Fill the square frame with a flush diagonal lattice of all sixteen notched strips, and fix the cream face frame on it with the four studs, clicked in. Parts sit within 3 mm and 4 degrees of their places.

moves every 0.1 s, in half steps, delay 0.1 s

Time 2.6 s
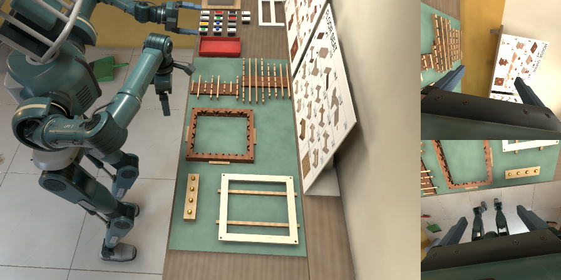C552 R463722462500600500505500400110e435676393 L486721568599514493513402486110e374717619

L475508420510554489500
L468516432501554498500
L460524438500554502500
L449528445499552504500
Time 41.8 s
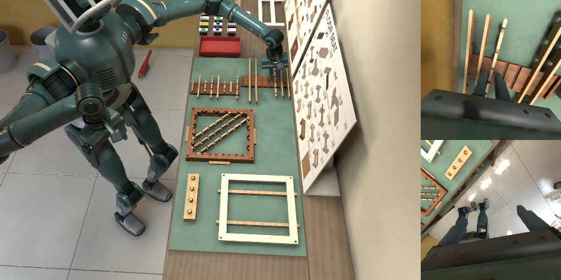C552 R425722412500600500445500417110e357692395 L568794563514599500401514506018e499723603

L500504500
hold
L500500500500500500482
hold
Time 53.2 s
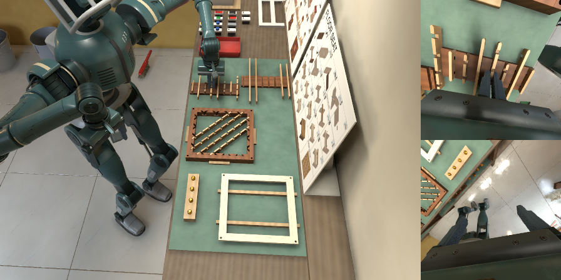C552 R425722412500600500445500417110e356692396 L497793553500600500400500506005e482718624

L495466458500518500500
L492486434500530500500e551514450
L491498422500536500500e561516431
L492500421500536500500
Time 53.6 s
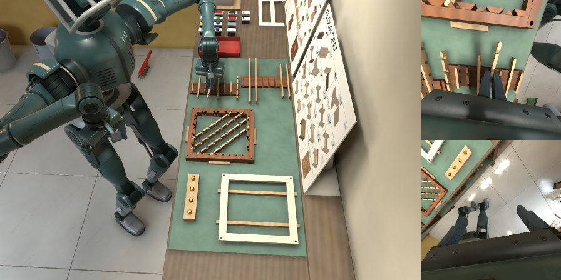C552 R425721412500600500445500417110e356692396 L496787543500600500403500522005e488719618

L491502424498534500500
L491500422498536500500
L491500422500536500500
L491500424500534498500
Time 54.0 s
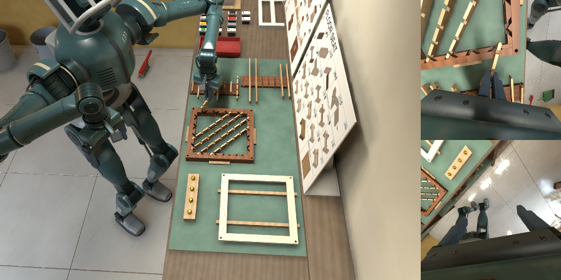C552 R425721412500600500445500417110e356692396 L494787526500600500412500547005e499723602

L490500426500534498500
L490500428498532500500
L493500438498528500500
L494502452500522500500
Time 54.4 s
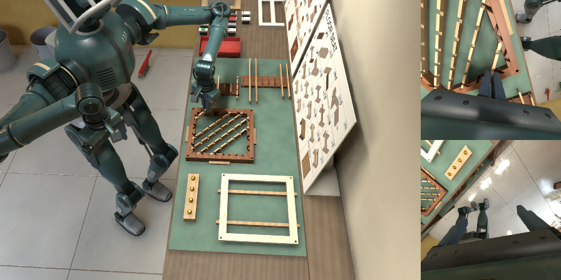C552 R425722412500600500445500417110e356692396 L492787510500600500426500567005e506726585

L496506468500514500500e508498465
L499508482500508500500
L500508492
L500508498
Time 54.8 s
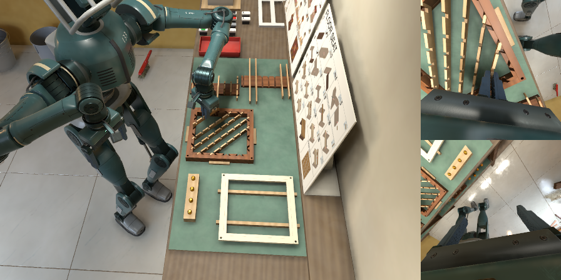C552 R425722412500600500445500417110e356692396 L491788504501600500433500574005e508726577

L498506500
hold
L500502500
hold
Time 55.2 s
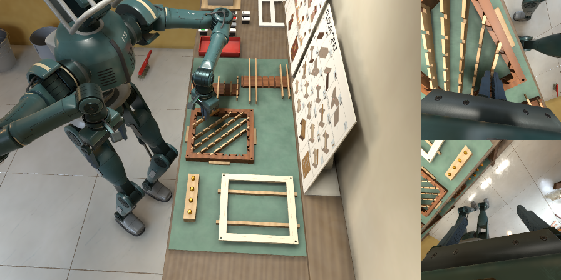C552 R425722412500600500445500417110e356692396 L491790504500600500433500574005e508727577

hold
hold
L502504501500502500500
L504508501
L502508501500502498500
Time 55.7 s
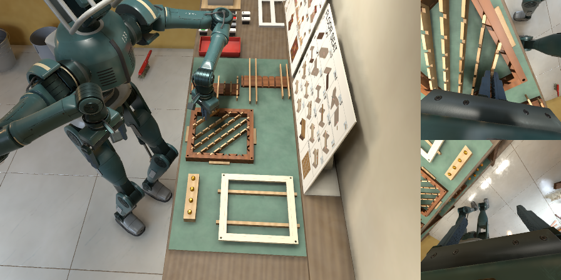C552 R425722412500600500445500417110e356692396 L492790504500600500434500575005e508727577

L500506500
hold
L497506503
hold
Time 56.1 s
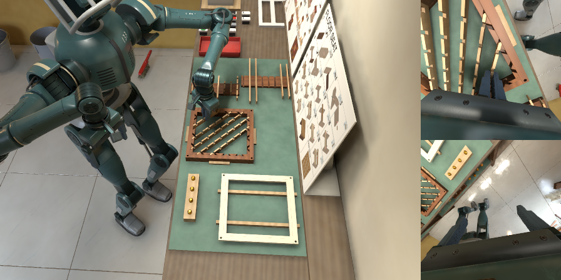C552 R425721412500600500445500417110e356692396 L492791504501600499434502575005e507727577

L495506505
L497508503
L500508500
hold
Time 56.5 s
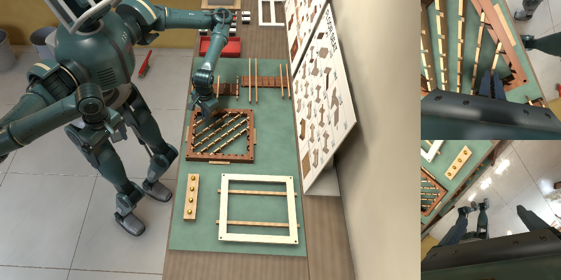C552 R425722412500600500445500417110e356692396 L491792505501600499434501575005e507728577

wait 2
L500502500
L500506500
L500510500
L500512500
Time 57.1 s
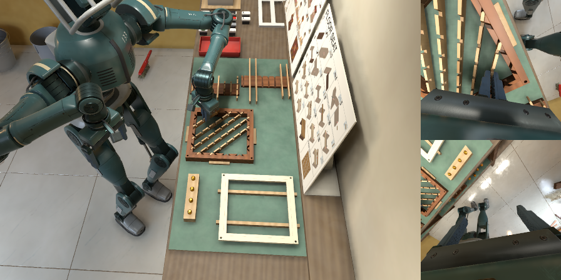C552 R425722412500600500445500417110e356692396 L491793505501600500434501575005e507728577

L500512500
L500512500
L500510500
hold
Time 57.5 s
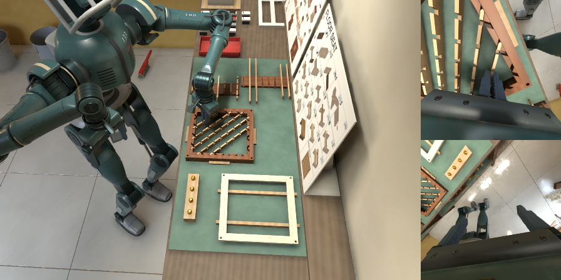C552 R425722412500600500445500417110e356692396 L491795504501600500434501575005e507729577

hold
L500500500500500500513
hold
hold
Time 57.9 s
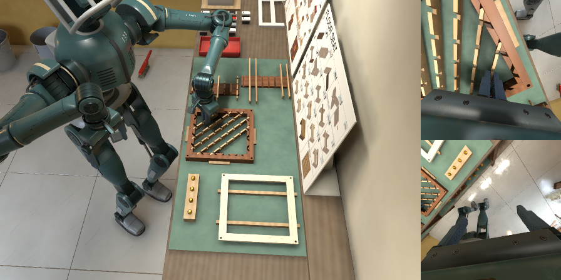C552 R425722412500600500445500417110e356692396 L491796504501600500434501575010e507729577

hold
hold
hold
L500488500
L501476504
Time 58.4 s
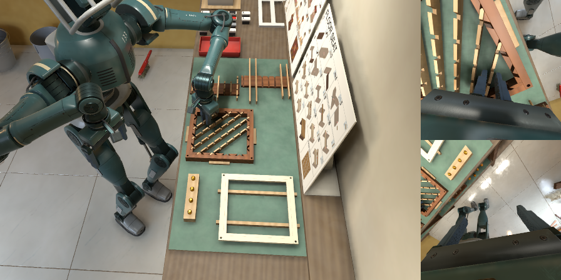C552 R425722412500600500445500417110e356692396 L491796505501600500434501575018e507729577

L513466517500492500500
L525464535500482502500
L541478558500472502500
L552494574500466500500
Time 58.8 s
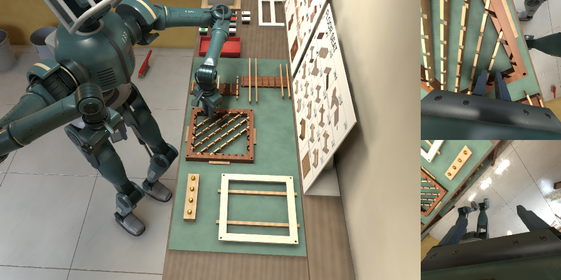C552 R425722412500600500445500417110e356692396 L495789510501600500428501569018e507726582

L556502581500462500500
L558502584500460500500
L558502582500460500500
L558504582500462500500
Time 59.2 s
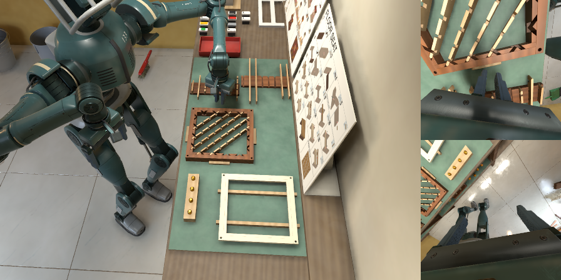C552 R425722412500600500445500417110e356692396 L507789527501600499411501546018e501724599

L560504582502462500500
L557502578500462500500
L548502568500466500500
L539502558500474500500
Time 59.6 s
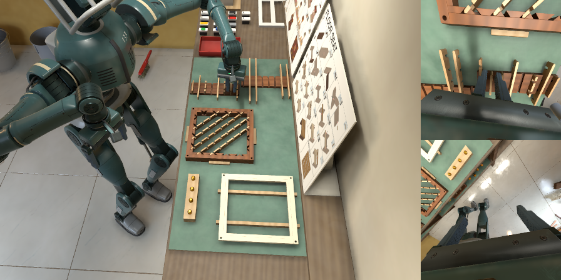C552 R425722412500600500445500417110e356692396 L520789544500600500402501519018e493721612

L529502540502482500500
L519502524502488500500
L509504512500494500500
L503504505
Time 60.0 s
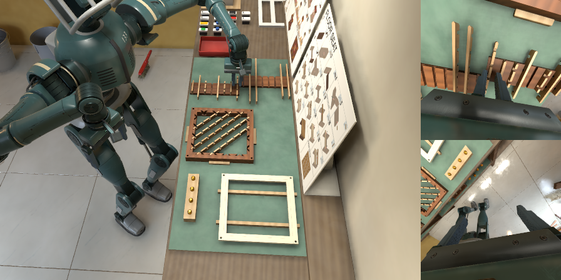C552 R425722412500600500445500417110e356692396 L525790552500600500400500507018e490720616

L500504500
L500504500
hold
hold
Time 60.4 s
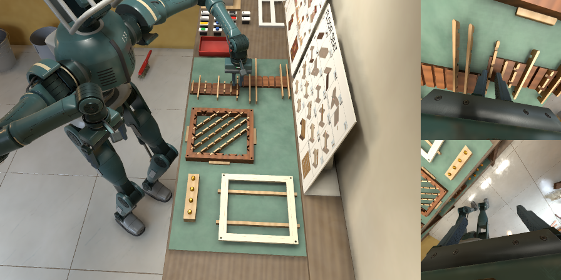C552 R425722412500600500445500417110e356692396 L525791552500600500400500507018e490720617

hold
L500506498
L500512498
L500520498500498502500e505500495
L500524500e506500492
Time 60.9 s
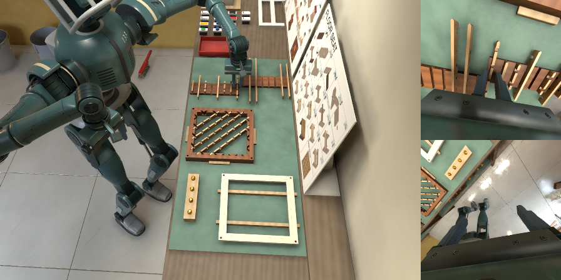C552 R425722412500600500445500417110e356692396 L525793552500600500400500506018e490720616

L500520498
L500514500
L500506500
hold
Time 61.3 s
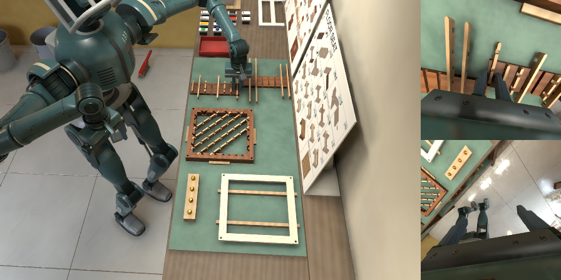C552 R425722412500600500445500417110e356692396 L525796552500600500400500506018e491720615

hold
L500500500500500500482
hold
hold
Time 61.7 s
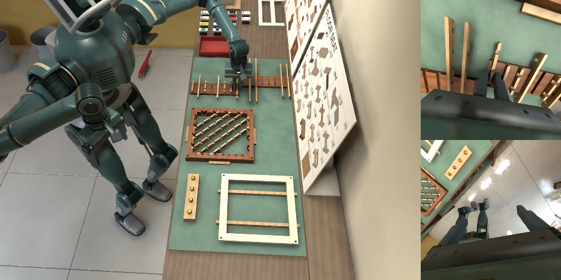C552 R425722412500600500445500417110e356692396 L525796552500600500400500506010e491721615

hold
hold
hold
L500488500
L500476498
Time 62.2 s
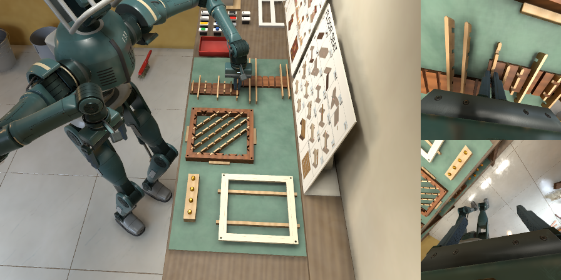C552 R425722412500600500445500417110e356692396 L525796552500600500400500506005e491721615

L499460490502502500500
L499452473500508500500
L497468439500516500500
L495488408500526500500
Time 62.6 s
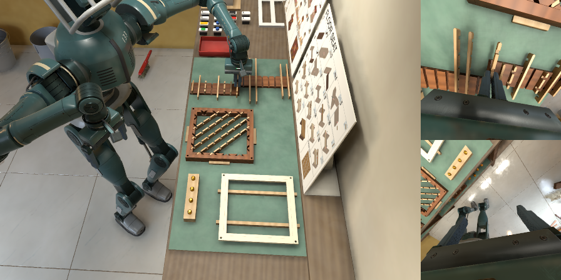C552 R425721412500600500445500417110e356692396 L525788548500600500400500510005e491719615

L496498394500530498500
L495500392500530498500e546512414
L493500392500530500500e541506411
L494500394500530500500
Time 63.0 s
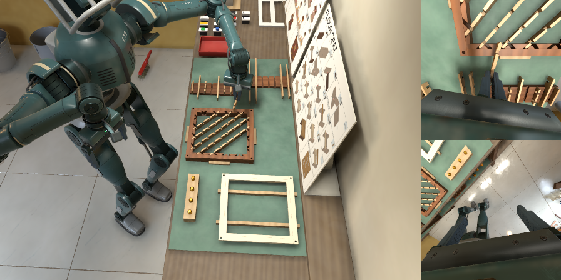C552 R425722412500600500445500417110e356692396 L524787525500600501405500531005e501722599

L494500394500530498500
L494500394498528499500
L493500390498530500500
L493500392500530500500
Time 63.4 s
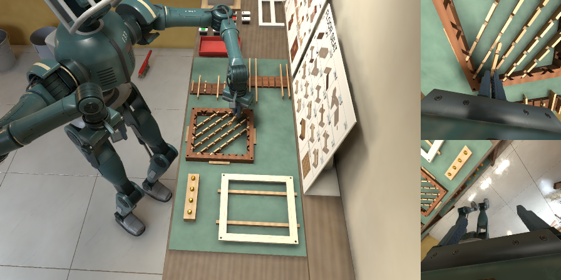C552 R425721412500600500445500417110e356692396 L523787502501600500414500551005e508724578

L494500394500530498500
L493500401498528499500
L493500415498524499500
L495500431500520500500
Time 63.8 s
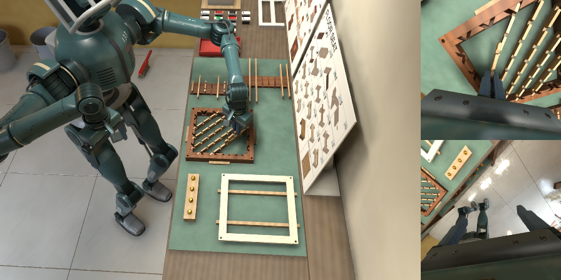C552 R425722412500600500445500417110e356692396 L521787480501600500427501568005e508725556

L498504453500514500500
L499508473
L499510490498502499500
L500508498
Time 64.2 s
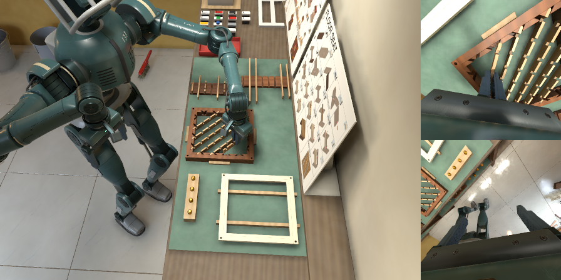C552 R425722412500600500445500417110e356692396 L521788471501600500433501574005e506726545

L500506502500500500500
hold
hold
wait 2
L498506500
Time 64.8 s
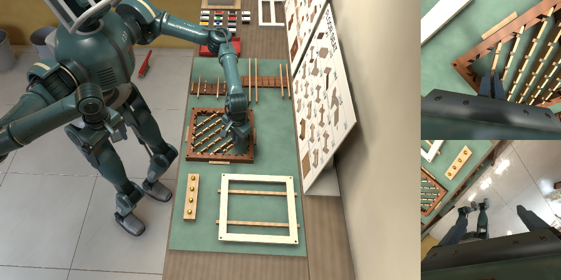C552 R425722412500600500445500417110e356692396 L521789471501600500433501574005e506727545

L498512500500502502500
L500512500
L500506500
L502504500
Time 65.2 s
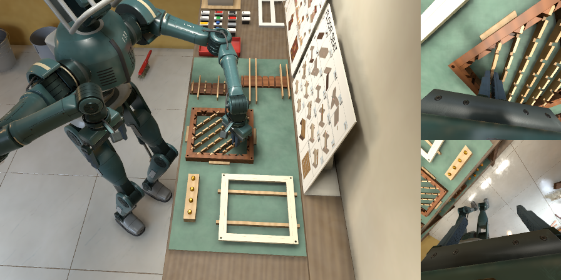C552 R425721412500600500445500417110e356692396 L521791471500600500434500575005e506727544

hold
L503504497
L503506497
hold
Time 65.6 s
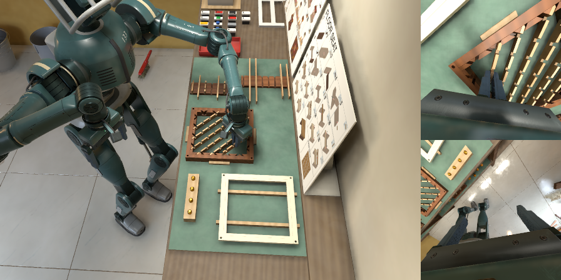C552 R425722412500600500445500417110e356692396 L521792471500600500434500575005e505728544

L500502500
L498502500500500500500
hold
L500500500
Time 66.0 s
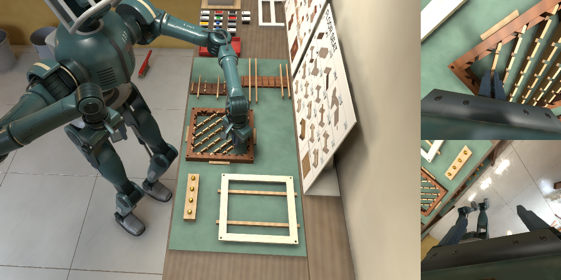C552 R425722412500600500445500417110e356692396 L521792471501600500434500575005e505728544

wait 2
L500504500
L500508500
L500512500
L500512498
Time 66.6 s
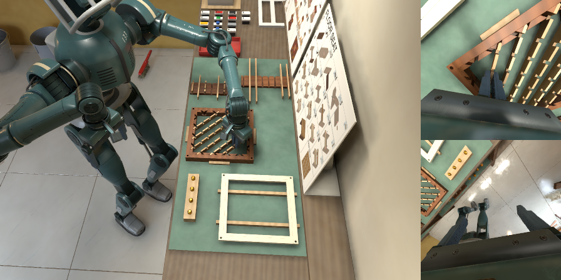C552 R425722412500600500445500417110e356692396 L521793471500600500434500575005e505728544

L500512498
L501512498
L502510500
hold
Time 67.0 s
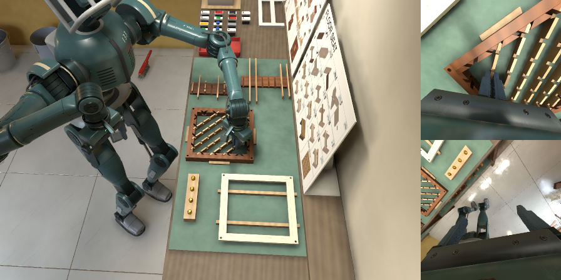C552 R425721412500600500445500417110e356692396 L521796471500600500434500575005e505729543

L500502498
hold
L500500498500500500513
hold
hold
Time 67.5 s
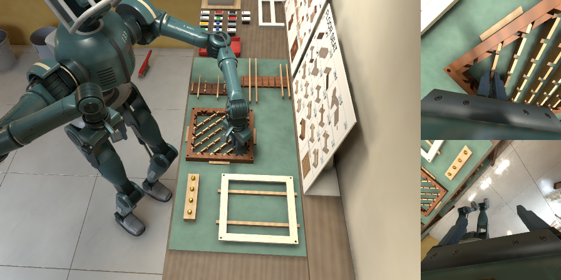C552 R425722412500600500445500417110e356692396 L521796471500600500434500575013e505730543

hold
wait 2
L500490500
L499476504
L493464520500494500500
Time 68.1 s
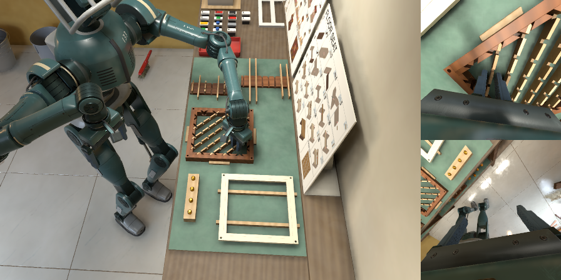C552 R425722412500600500445500417110e356692396 L521795471500600500434500575018e505729543

L486462543500488500500
L477476572500480500500
L466494595500474500500
L463502604500472500500
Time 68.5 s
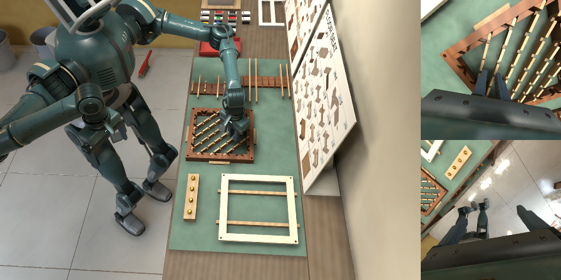C552 R425722412500600500445500417110e356692396 L518788480501600500428500569018e508726554

L461504607500472500500
L463504604500472502500
L461504607500470502500
L461502607502470501500e478486600
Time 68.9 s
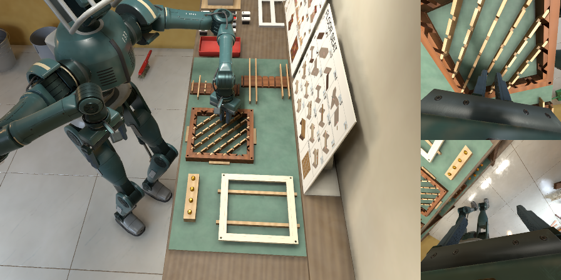C552 R425722412500600500445500417110e356692396 L510789502501600500415501553018e508726577

L461502607502472501500
L461504607500470500500
L461504607500470500500
L463504604500472502500
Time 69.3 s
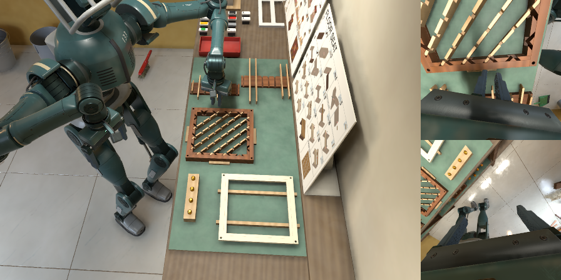C552 R425722412500600500445500417110e356692396 L501789525501600500405501533018e501723599

L463502600500474502500
L468502586502476501500
L475502570502480500500
L482502550500486500500
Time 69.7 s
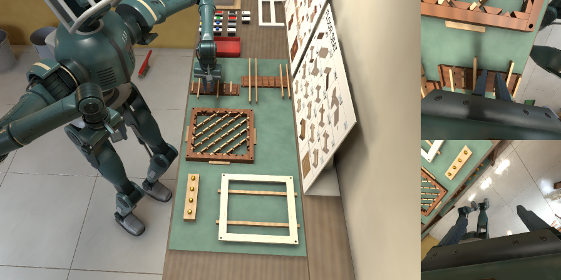C552 R425721412500600500445500417110e356692396 L493790546500600500401500513018e487719619

L487502532500492502500
L494504516
L500506506
hold
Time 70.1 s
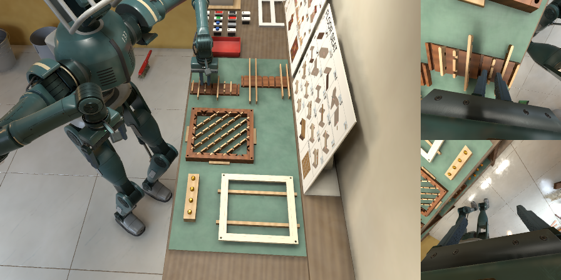C552 R425721412500600500445500417110e356692396 L490790554500600500400500506018e480716626

L502502500
hold
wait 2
L498508500
L498514500500498498500
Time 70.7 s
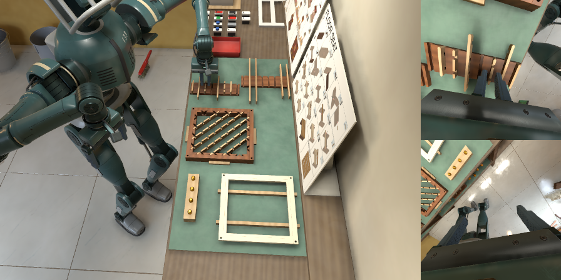C552 R425722412500600500445500417110e356692396 L490791554499600500400499506018e480716626

L498516500
L498514500
hold
hold
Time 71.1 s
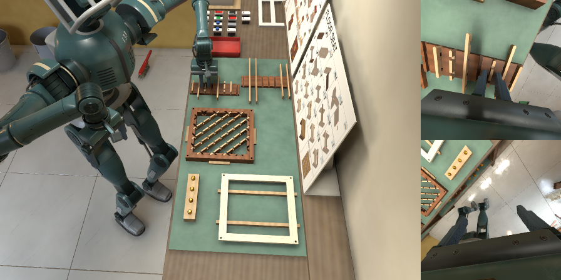C552 R425722412500600500445500417110e356692396 L490794554500600500400500505018e481717625

hold
L500500500500500500482
hold
hold
